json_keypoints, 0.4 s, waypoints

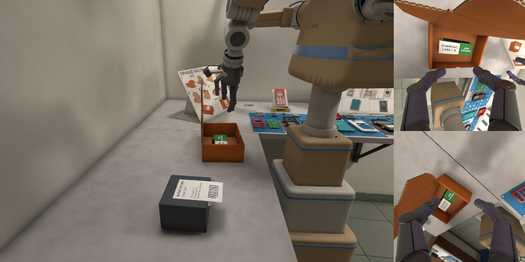R 359 -180 184, 15 31 -94, -83 -48 -29, 64, tips 0 -44 146, 0 37 147. L 369 82 215, 5 -41 -91, 23 -88 41, 51, tips 0 34 146, 0 -33 146. Base. Camera 422 829 412, 7 -92 -38, -100 -7 -1
{"right": {"points": [341.2, -217.9, 296.2, 394.1, -160.1, 196.0, 324.6, -200.3, 171.4], "thumb": [0.0, -44.1, 146.1], "index": [0.0, 36.5, 146.9]}, "left": {"points": [363.5, 131.9, 324.5, 377.4, 51.2, 229.9, 361.1, 113.5, 200.8], "thumb": [0.0, 33.9, 145.9], "index": [0.0, -33.4, 146.3]}, "base": [0.0, 0.0, 0.000]}

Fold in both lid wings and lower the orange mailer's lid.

{"right": {"points": [371.0, -205.1, 308.8, 403.4, -139.8, 208.4, 369.5, -187.1, 186.1], "thumb": [0.0, -33.8, 145.7], "index": [0.0, 27.9, 145.4]}, "left": {"points": [419.7, 167.1, 336.1, 417.2, 85.6, 241.1, 436.2, 148.4, 213.4], "thumb": [0.0, 33.5, 146.1], "index": [0.0, -33.7, 146.4]}, "base": [0.0, -0.1, 0.000]}
